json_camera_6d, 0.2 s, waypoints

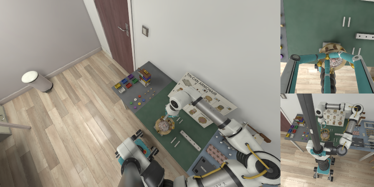R 207 173 772, 2 47 88, 28 84 -46, 10, tips 0 -11 198, 10 6 199, -10 6 199. Base. Camera 1773, 0 -45 -89
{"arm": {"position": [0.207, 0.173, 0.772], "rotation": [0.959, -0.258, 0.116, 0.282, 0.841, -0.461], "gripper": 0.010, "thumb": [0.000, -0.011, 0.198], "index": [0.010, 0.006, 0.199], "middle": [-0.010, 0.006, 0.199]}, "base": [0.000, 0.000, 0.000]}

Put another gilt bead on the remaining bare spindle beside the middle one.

{"arm": {"position": [0.206, 0.175, 0.774], "rotation": [0.959, -0.259, 0.116, 0.283, 0.841, -0.461], "gripper": 0.000, "thumb": [0.000, 0.002, 0.194], "index": [-0.007, -0.003, 0.192], "middle": [0.007, -0.004, 0.192]}, "base": [0.000, 0.000, 0.000]}
